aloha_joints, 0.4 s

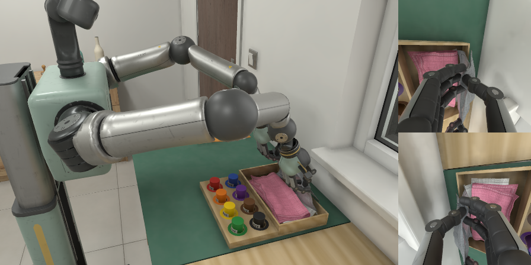R joints 112 34 -122 91 -56 -4 -33, 689 -220 122, 43 0 -91, -91 0 -43, 0, tips 0 -5 143, 23 0 143, 0 12 148, -23 2 144. L joints 107 -2 -114 70 -64 -1 -17, 689 -37 130, 43 0 -90, 90 -1 43, 0, tips 0 4 142, 23 -7 144, 0 -13 147, -23 -3 144. Torso joints 676. Base. Camera 175 -890 721, 23 86 -46, 96 -27 -2
[1.863, -0.027, -1.996, 1.220, -1.122, -0.010, -0.297, 0.00, 0.000, 0.004, 0.142, 0.023, -0.007, 0.144, 0.000, -0.013, 0.147, -0.023, -0.003, 0.144, 1.954, 0.588, -2.131, 1.596, -0.980, -0.065, -0.572, 0.00, 0.000, -0.005, 0.143, 0.023, 0.000, 0.143, 0.000, 0.012, 0.148, -0.023, 0.002, 0.144, 0.676, 0.000, 0.000, 0.000]

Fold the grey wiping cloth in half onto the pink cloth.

[1.856, -0.011, -1.988, 1.277, -1.126, -0.041, -0.262, 0.00, 0.000, -0.006, 0.137, 0.023, -0.006, 0.144, 0.000, -0.002, 0.144, -0.023, -0.001, 0.143, 1.949, 0.612, -2.132, 1.647, -0.980, -0.096, -0.551, 0.00, 0.000, 0.006, 0.137, 0.023, 0.000, 0.143, 0.000, -0.001, 0.143, -0.023, 0.001, 0.143, 0.676, 0.000, 0.000, 0.000]
